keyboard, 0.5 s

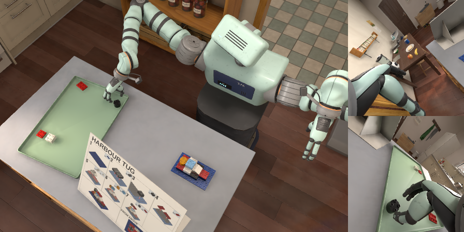R -257 1141 780, 0 100 0, -84 0 -55, 40, tips 13 13 104, 18 65 105, 3 65 105. L 419 864 419, 0 100 0, 28 0 96, 81, tips 13 10 103, 18 -89 104, 3 -90 105. Base. Camera 1199, 0 86 51, 100 0 0

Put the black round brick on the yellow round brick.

R> f5
